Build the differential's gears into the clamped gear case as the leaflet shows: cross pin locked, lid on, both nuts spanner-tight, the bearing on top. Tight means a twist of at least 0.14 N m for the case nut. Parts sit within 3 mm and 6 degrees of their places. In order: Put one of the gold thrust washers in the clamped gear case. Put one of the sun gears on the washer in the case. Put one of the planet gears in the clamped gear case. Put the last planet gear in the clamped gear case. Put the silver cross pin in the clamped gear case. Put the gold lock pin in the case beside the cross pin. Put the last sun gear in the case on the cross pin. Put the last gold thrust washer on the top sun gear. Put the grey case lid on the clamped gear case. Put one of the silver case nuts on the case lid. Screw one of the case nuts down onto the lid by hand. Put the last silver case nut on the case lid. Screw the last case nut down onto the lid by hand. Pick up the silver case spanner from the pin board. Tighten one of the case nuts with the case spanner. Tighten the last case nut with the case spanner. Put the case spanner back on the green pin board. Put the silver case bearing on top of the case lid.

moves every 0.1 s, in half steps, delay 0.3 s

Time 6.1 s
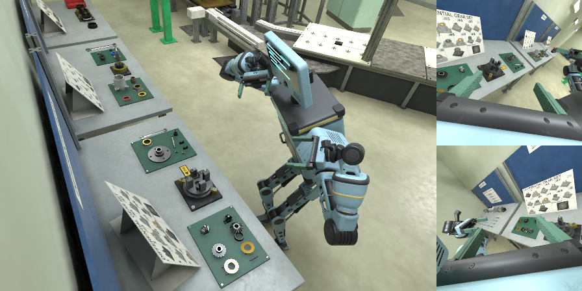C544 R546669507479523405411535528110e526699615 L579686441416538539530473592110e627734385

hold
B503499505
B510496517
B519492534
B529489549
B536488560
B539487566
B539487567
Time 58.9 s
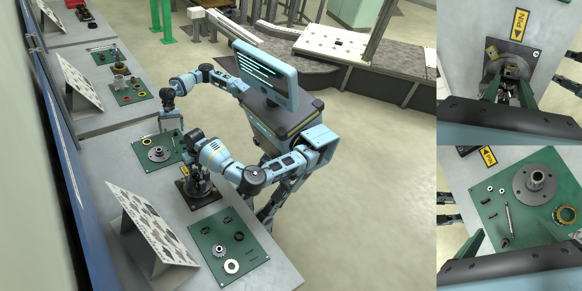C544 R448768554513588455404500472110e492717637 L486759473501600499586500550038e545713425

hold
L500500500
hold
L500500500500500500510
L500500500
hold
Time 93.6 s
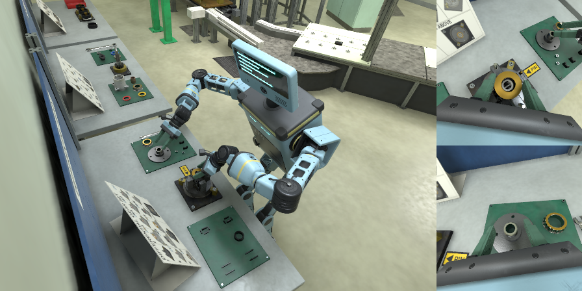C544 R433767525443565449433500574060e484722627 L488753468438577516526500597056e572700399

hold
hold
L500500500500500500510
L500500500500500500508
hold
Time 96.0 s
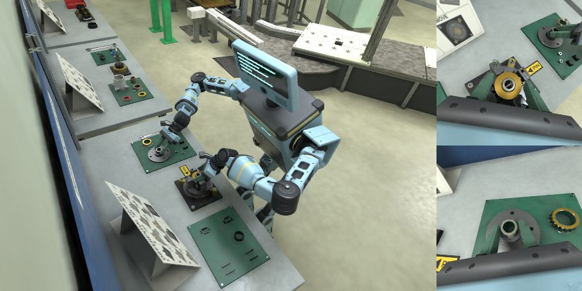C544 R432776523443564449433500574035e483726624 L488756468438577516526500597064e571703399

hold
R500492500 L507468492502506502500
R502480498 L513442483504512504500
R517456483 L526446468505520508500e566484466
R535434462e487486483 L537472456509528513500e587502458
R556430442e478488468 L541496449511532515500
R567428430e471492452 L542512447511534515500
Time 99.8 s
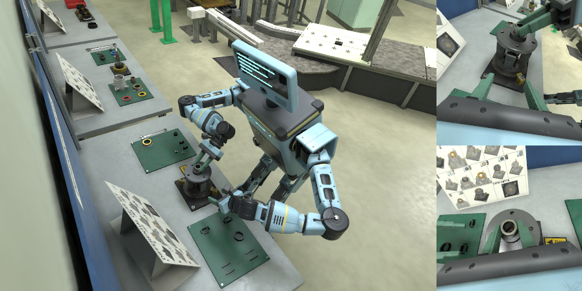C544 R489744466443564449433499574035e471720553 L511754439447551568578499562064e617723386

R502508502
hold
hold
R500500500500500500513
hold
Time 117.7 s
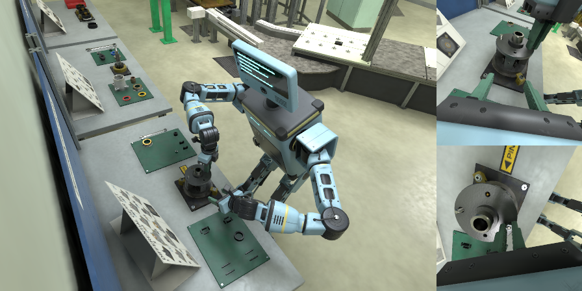C544 R501753473499600501553500585012e476694545 L511754439447551568578499562064e617723386

hold
R500500502500492500500
R500500502500454500500
R500500502500414500500
R500502502500396500500
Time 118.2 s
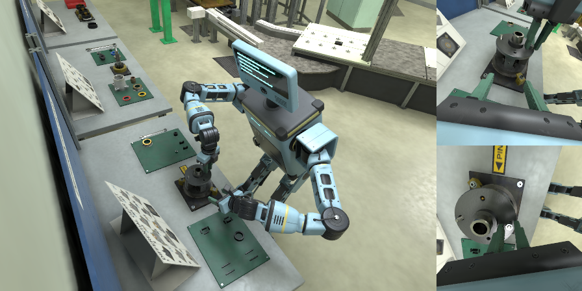C544 R501753472499600501561500579021e476694545 L511754439447551568578499562064e617723386

R500502502500394500500
R500500502500394500500
R500500500500392500500e498508502
R500500500500392500500
R500500502500392502500
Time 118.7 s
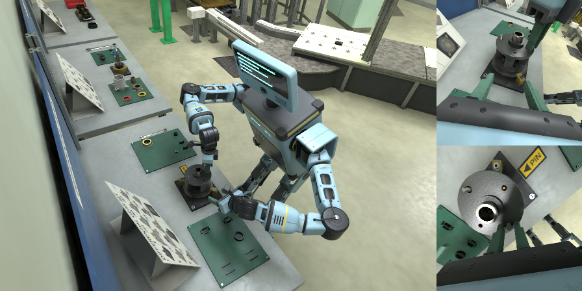C544 R501754473499600501493499600021e475697545 L511754439447551568578499562064e617723387

R498500502500394502500
R498500502500394500500
R498500500500394500500
R498500500500392500500
R498500500500394500500e500502498
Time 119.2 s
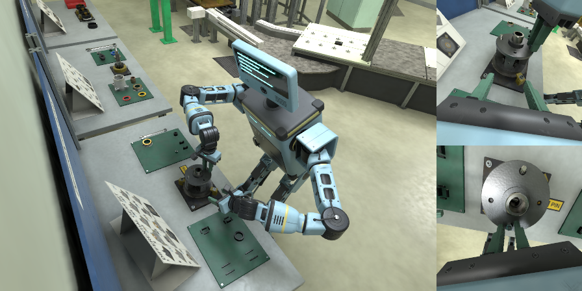C544 R501753473499600501412499547021e475700546 L511754439447551568578499562064e617723387

R498500500500392500500
R498500500500392502500
R500500500500392502500
R500500498500392500500
R500500498502394500500
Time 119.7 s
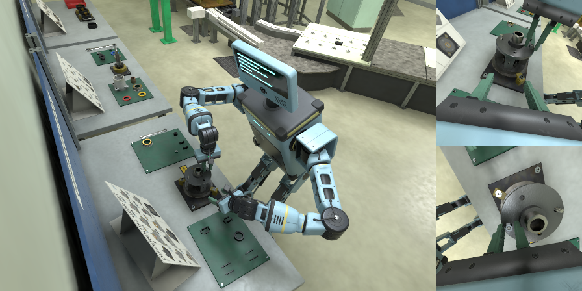C544 R500753473500600501413500451021e474702546 L511754439447551568578499562064e617723386

R500500498502394500500
R500500498500394500500
R500500498500392500500e500498502
R500500498500392502500
R500500498500394502500
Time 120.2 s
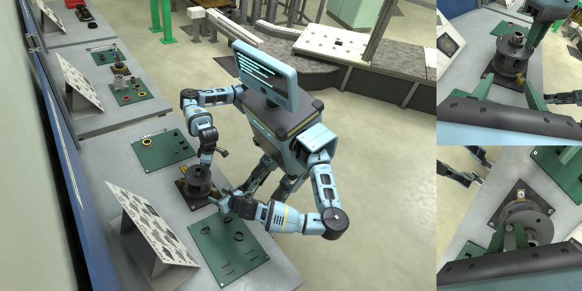C544 R500753473500600501495501400021e474705545 L511754439447551568578499562064e617723386

R502502498500392500500
R500500500500394500500
R500500500500400500500
R500500500500438500500
R502500500500478500500
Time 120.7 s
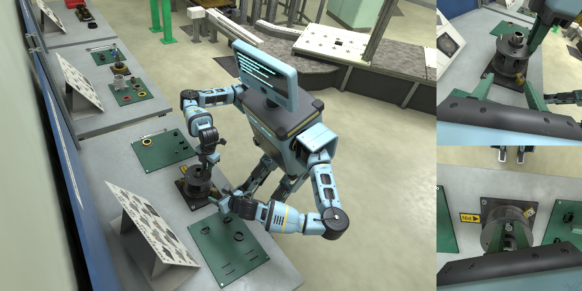C544 R500753472499600500582501443021e474706545 L511754439447551568578499562064e617723387

hold
hold
R500500500500500500479
hold
hold
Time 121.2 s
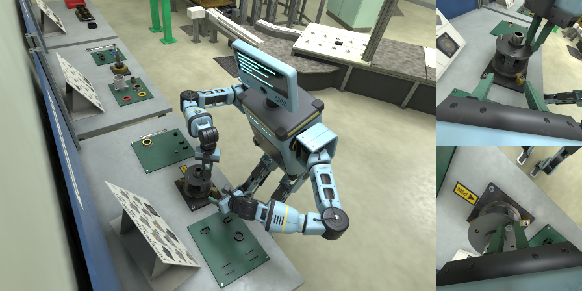C544 R500753472500600500599500487021e474707545 L511754439447551568578499562064e617723387

hold
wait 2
R500500500500544500500
R498500500500590500500
R498500500500608500500
R498500500500606500500e500490502
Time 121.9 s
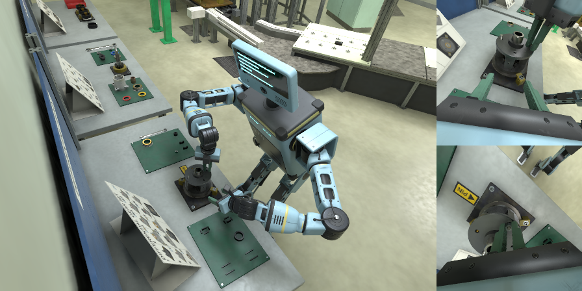C544 R500753472499600500599501487012e474707545 L511754439447551568578499562064e617723387

R500500500500606498500
R500500502500606500500
R500500502500608500500
R500500502498608500500
R500500502498608500500
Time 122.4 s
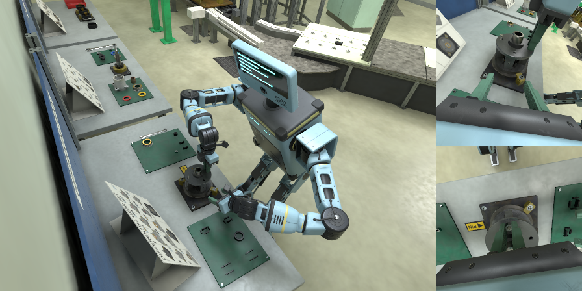C544 R500753473499600501549501413012e474705545 L511754439447551568578499562064e617723387

R500500502500608498500e500488504
R502500500500608498500
R502500500500606500500
R502500500500608500500
R502500500500608500500
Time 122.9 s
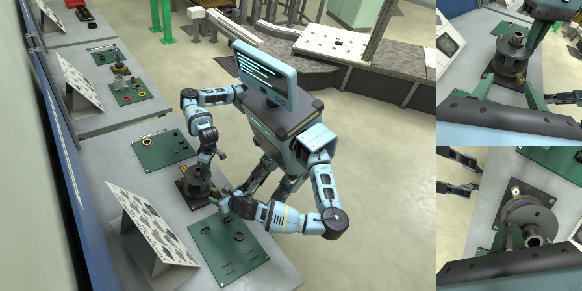C544 R500754473499600501452501412012e474704545 L511754439447551568578499562064e617723386

R502500500498608500500
R502500500498606500500
R502500500500606500500e502486500
R502500498500608500500
R502500498500606500500
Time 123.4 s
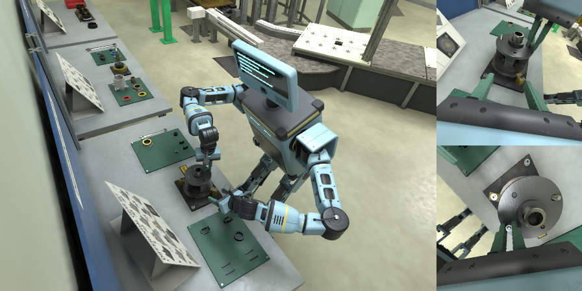C544 R500754473499600501400499494012e474702546 L511754439447551568578499562064e617723387

R502500498500606498500
R502500498500608498500
R502500498498608500500
R502500498500608500500e504482498
R502500498500608500500
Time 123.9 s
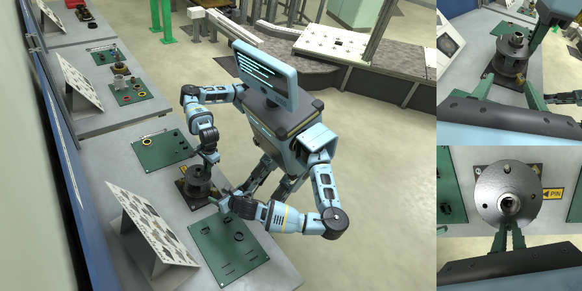C544 R501754473499600501441499580012e475699545 L511754439447551568578499562064e617723387

R500500498500608500500
R500500498498600500500
R500500498498562500500
R500500498500522498510
R502500498500504498509
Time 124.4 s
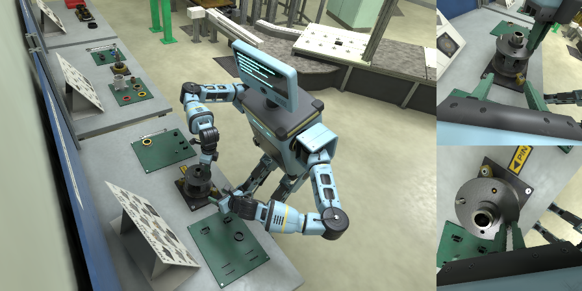C544 R501754473499600501537499593012e476695545 L511754439447551568578499562064e617723386

hold
hold
R498500502500492500500
R498500502500456502500
R500500502500416502500
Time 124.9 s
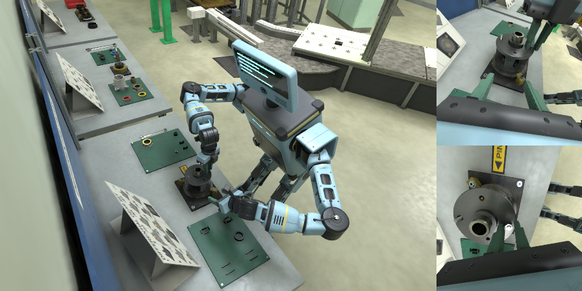C544 R501754472500600501561499579021e476695545 L511754439447551568578499562064e617723386

R502500500500396500500
R500500500500392500500
R500500502500392500500
R500500502500394500500e498508502
R500500502500392502500
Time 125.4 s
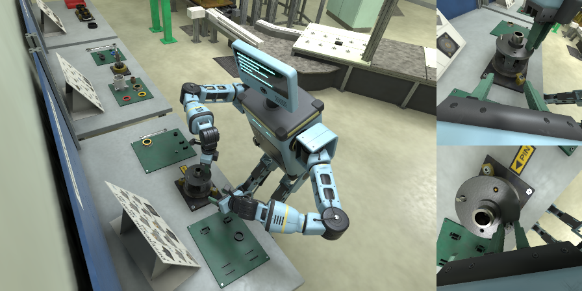C544 R501754473499600501513499599021e475697545 L511754439447551568578499562064e617723386

R498500502500392502500
R498502502500394500500
R498500500500394500500
R498500500500392500500
R498500500500392500500e500502500
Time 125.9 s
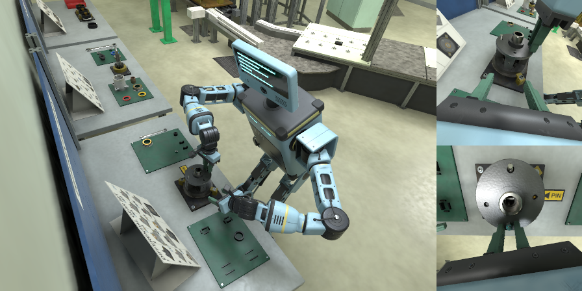C544 R501754473499600501423499564021e475700546 L511754439447551568578499562064e617723387

R498500500500394502500
R498500500500392502500
R500502500502392500500
R498500498500392500500
R498500498500392500500
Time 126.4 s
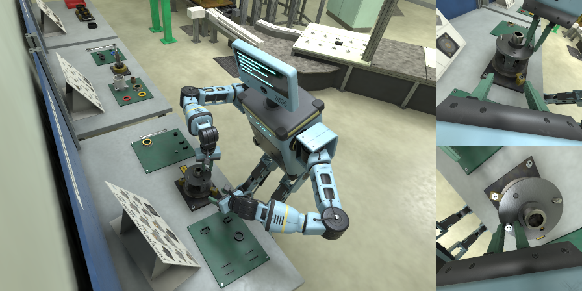C544 R500754473499600500405499469021e474702546 L511754439447551568578499562064e617723387

R500500500500394500500
R500500498500394500500
R500500498500394502500
R500500498500392502500
R500500498500392500500
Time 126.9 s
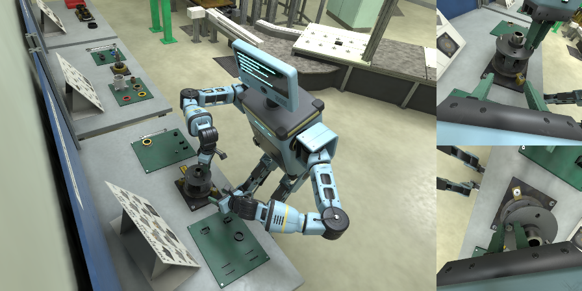C544 R500754473500600501476501403021e474705545 L511754439447551568578499562064e617723387

R500500500502394500500
R502500500502392500500e500498500
R502500498500392500500
R502500498500400502500
R500500500500438502500
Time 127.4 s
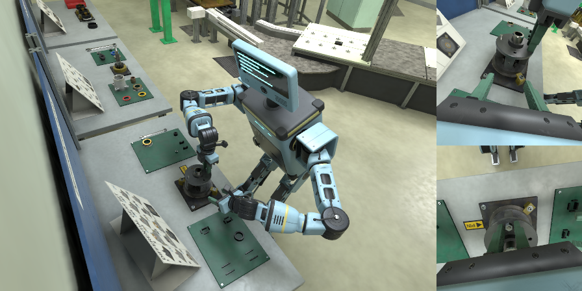C544 R500754472499600501569501427021e474707545 L511754439447551568578499562064e617723387

R500500500500478500500
hold
hold
R500500500500500500479
hold
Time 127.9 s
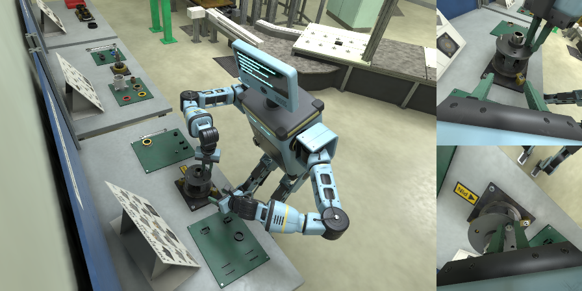C544 R500754472499600501599501487021e474707544 L511754439447551568578499562064e617723387

hold
hold
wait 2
R500500500500546500500
R500500500500590500500
R500500502500606500500
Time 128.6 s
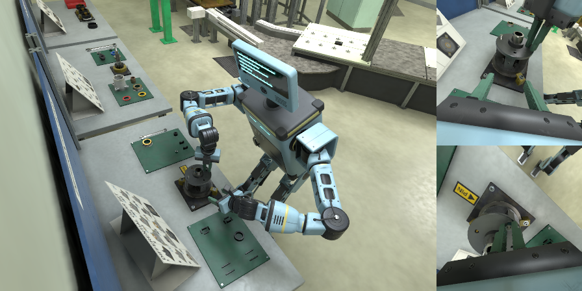C544 R500754472499600501599501487012e474707544 L511754439447551568578499562064e617723387

R500500502500608500500
R500500502500608498500e500490502
R500500502498606498500
R500500502498608500500
R500500502500608500500
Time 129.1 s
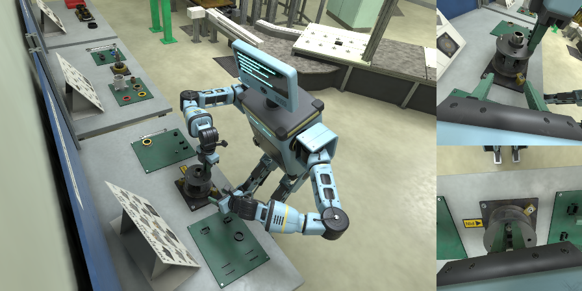C544 R500754472499600501557501418012e474706545 L511754439447551568578499562064e617723387

R502500502500608500500
R502500502500608500500
R502500500500608500500e500488504
R502500500498606500500
R502500500498606500500
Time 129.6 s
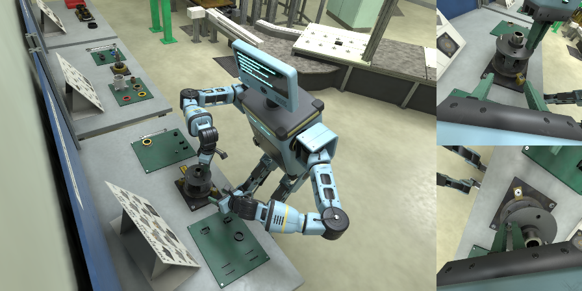C544 R500754473499600501461501408012e474705545 L511754439447551568578499562064e617723387

R502500500498606500500
R502500500498608498500
R502500498498608498500
R502500498500608500500e502486500
R502500498500608500500
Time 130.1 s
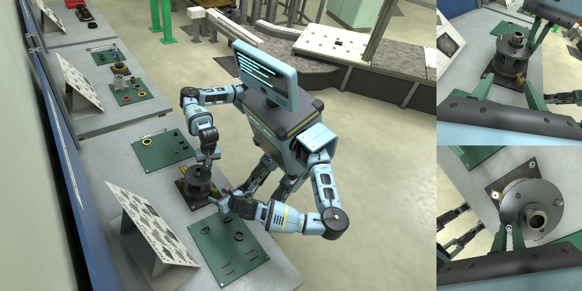C544 R500754473499600501401499483012e474702546 L511754439447551568578499562064e617723387

R502500498500608500500
R502500498500608500500
R502500498500608498500
R502500498500608498500
R500500498500606500500e504482498
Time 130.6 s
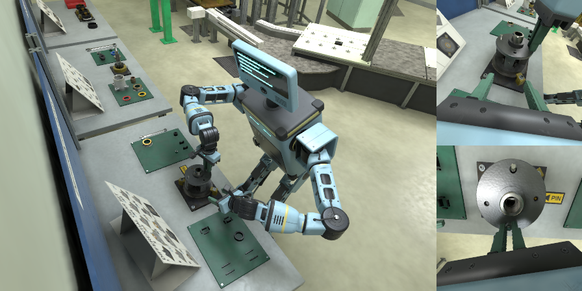C544 R501754473499600501433499574012e475700546 L511754439447551568578499562064e617723387

R500500498500608500500
R500500498500606500500
R500500498500600500500
R500500498498564500500
R500500498498522500510
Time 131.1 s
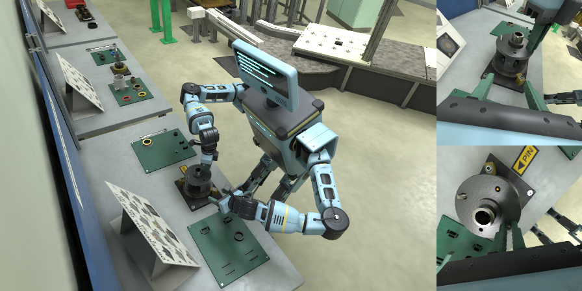C544 R501754473499600501527499596012e476696545 L511754439447551568578499562064e617723387

R500500500500502500509
R500500500500500500500
hold
hold
hold
R500500500500492500500
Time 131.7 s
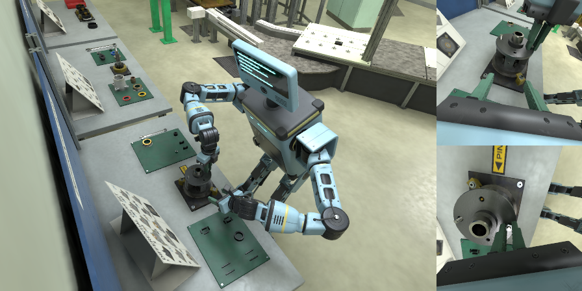C544 R501754472499600501561500579012e476695545 L511754439447551568578499562064e617723387

R500500500500454500500
R500500500500416500500
R500500502500396500500
R500500502500392500500
R500500502500394500500
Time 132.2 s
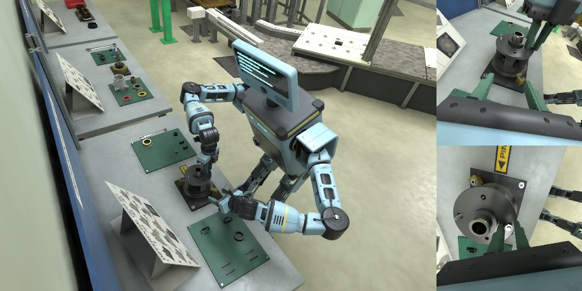C544 R501754472499600501549500587021e476696545 L511754439447551568578499562064e617723387

R500500502500392502500
R500502502500394502500e498506502
R500500502500394500500
R498500500500392500500
R498500500500392500500
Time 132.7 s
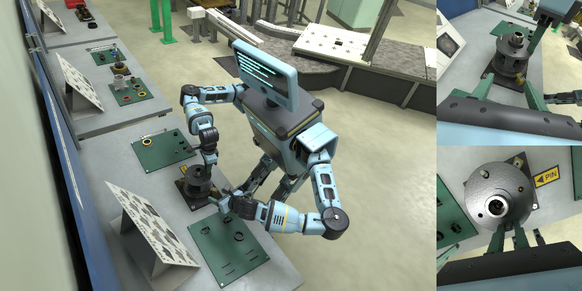C544 R501754473499600501454499589021e475700545 L511754439447551568578499562064e617723387

R498500500500392502500
R498500500500392502500
R498500500500394500500e500502500
R498500500500394500500
R498500500500392500500
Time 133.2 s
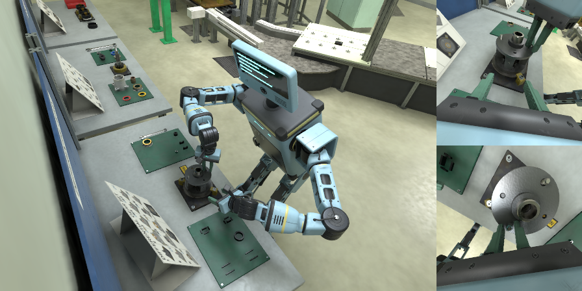C544 R501754473499600500400499509021e474702546 L511754439447551568578499562064e617723386

R500502500502392500500
R500500498500392502500
R500500498500392502500
R498500500500392500500
R498500498500392500500
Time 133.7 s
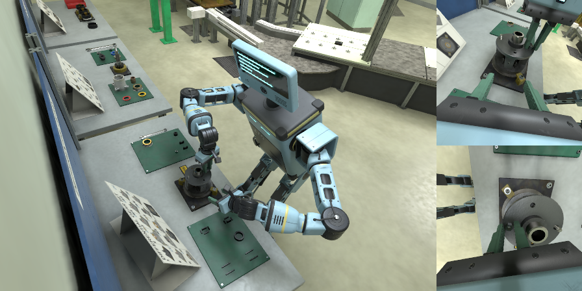C544 R500754473500600501439500421021e474704545 L511754439447551568578499562064e617723387

R500500498500394500500
R502500498502394500500
R502500498502392502500e502498496
R500500498500392502500
R500500500500392500500
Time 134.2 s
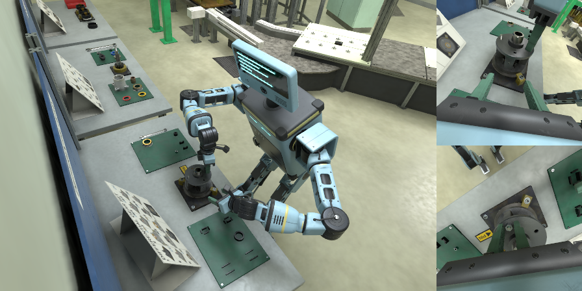C544 R500754473500600500534500406021e474706545 L511754439447551568578499562064e617723387

R502502500500400500500
R502500500500438500500
R500500500500476500500
hold
hold
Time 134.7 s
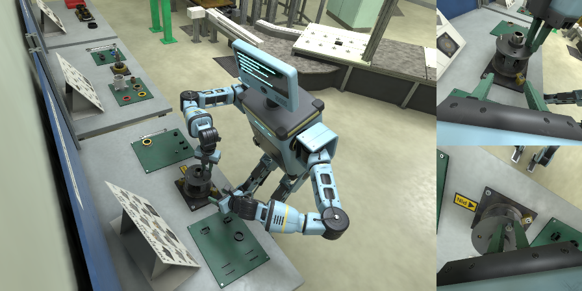C544 R500754472499600500597501477021e474707545 L511754439447551568578499562064e617723387

R500500500500502500479
hold
hold
hold
hold
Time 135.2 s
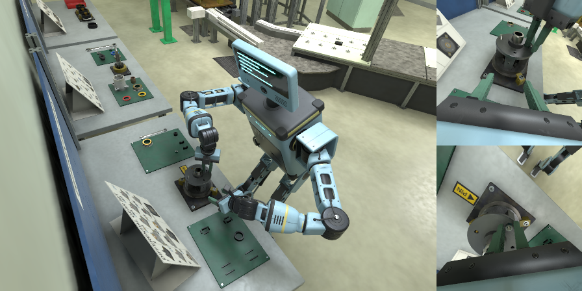C544 R500754472500600500599500487013e474707545 L511754439447551568578499562064e617723387

hold
R500498500500544500500
R500500500500586500500
R500500500500602500500
R500500500500604500500e500488502
R500500502500604500500
R500500502500604498500
